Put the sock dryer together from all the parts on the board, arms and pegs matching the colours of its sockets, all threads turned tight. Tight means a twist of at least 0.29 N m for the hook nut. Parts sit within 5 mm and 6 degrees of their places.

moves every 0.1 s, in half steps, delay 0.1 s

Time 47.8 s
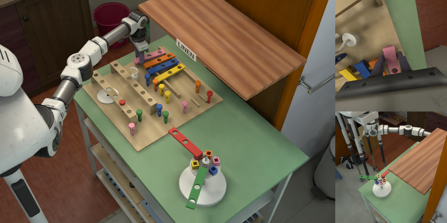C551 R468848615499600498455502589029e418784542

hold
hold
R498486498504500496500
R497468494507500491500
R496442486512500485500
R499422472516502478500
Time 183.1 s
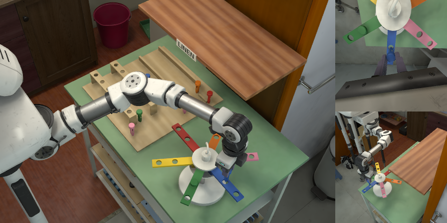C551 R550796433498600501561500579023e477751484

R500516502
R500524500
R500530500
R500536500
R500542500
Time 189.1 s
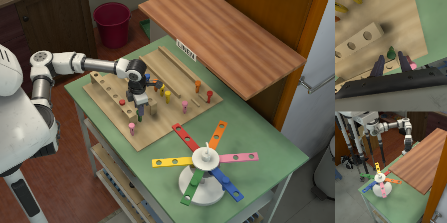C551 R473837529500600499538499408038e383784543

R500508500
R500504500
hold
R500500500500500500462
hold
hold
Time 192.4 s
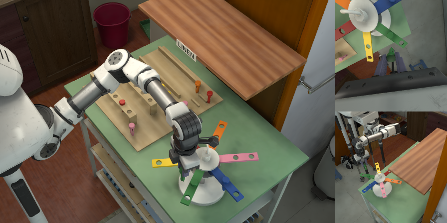C551 R515787423498600501538502407023e467743497

R518542464
R508540485
R502526498
hold
hold
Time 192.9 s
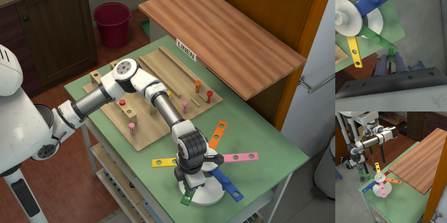C551 R518795418499600501538501408023e471746494

hold
R498506502
R498516502
R500524500
R500530500
R500536500
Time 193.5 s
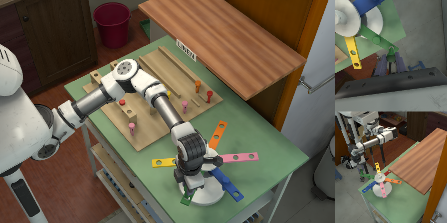C551 R518799418499600501538501407023e471748495

R500542502
R500544502
R502542500
R502532500
R500520500
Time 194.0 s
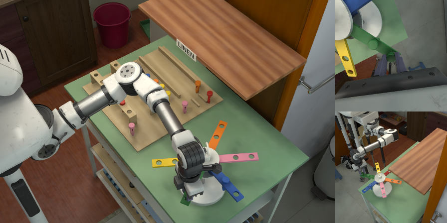C551 R518809419499600501538501408023e472752496

hold
hold
R500500500
hold
R500500500500500500510
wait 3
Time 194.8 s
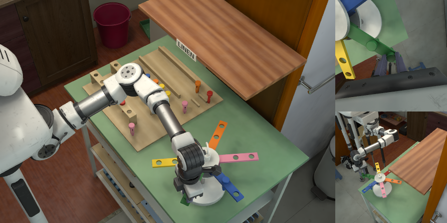C551 R518810419499600501538501407030e472753496

hold
hold
R500486500
R498470502500498500505
R496450515500496500500
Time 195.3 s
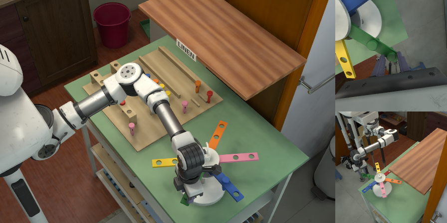C551 R518807419499600501538501408038e472752496

R492442533500492500500
R485452566500484500500
R478472595500476500500
R475496616502472500500e429488582
R473516624502470500500e421496585
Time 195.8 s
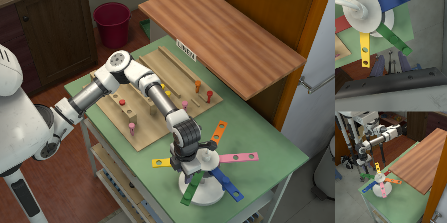C551 R513798437499600501552501415038e460747509

R470530626502468498500
R466538625500468498500
R461542621502468498500
R455546618502468498500
R448550612502468498500
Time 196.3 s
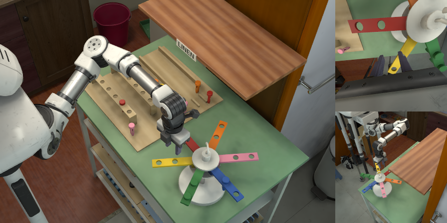C551 R504807468502600501574500433038e437750529

R444554609502468498500
R439558605502468498500
R437560602502468496500
R443558605502468496500
R456552612500466498500
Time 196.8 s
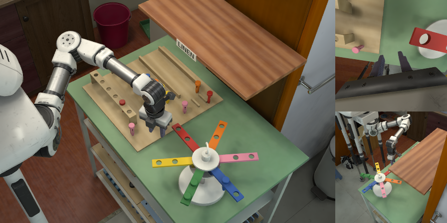C551 R489822495505600503590497456038e410757540

R475544619498464500500
R494536625498462500500
R514524629498464500500
R532514627498466500500
R548504623496468502500
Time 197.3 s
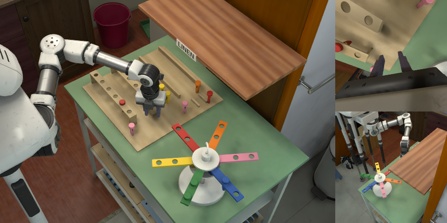C551 R488830526503600502599497487038e398763543

R556500621496468504500
R555498613496470504500
R549500597498474502500
R538502570500482500500
R525506542500490500500
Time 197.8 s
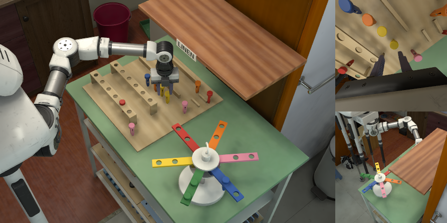C551 R500832552499600499599501511038e410766542

R512504519
hold
hold
hold
hold
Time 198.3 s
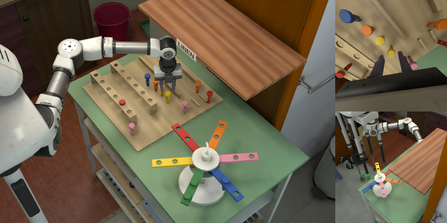C551 R501832555499600499599501512038e412767542

R502506498
R502516498
R502526500
R500530502
R500526502
R500518500
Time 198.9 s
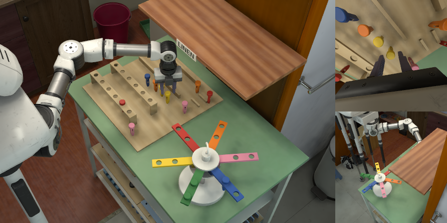C551 R502837555499600499599501512038e413770542

hold
R500504500
R500500500500498500462
hold
hold
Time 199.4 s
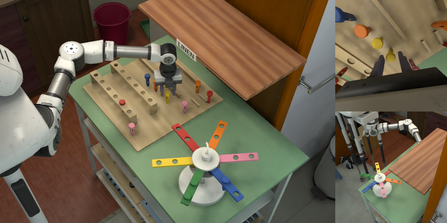C551 R502839555499600499599501513038e413770542

hold
hold
hold
hold
hold
R501492494504500496500
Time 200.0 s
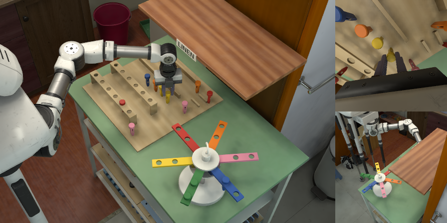C551 R502839555499600499599501513023e413770542

R502480484507500491500
R504460461514502482500
R505444439518502478500
R507436415518500478500
R507436399512500483500
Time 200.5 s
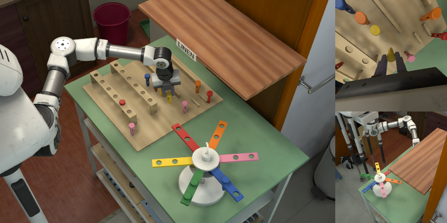C551 R503828543514598511598485512023e404763542

R506442387
R501448383498500500500
R495452380495500507500
R489454379493500509500
R481454379493500509500
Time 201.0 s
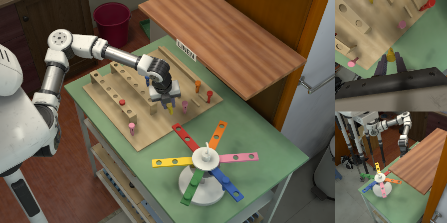C551 R503814514515598512598483512023e409752539

R475454380491500509500e537496492
R475454382491500509500e545502491
R481454381491500511500e555490484
R497452380493500511500e576484473
R511452378493500509500e593500470
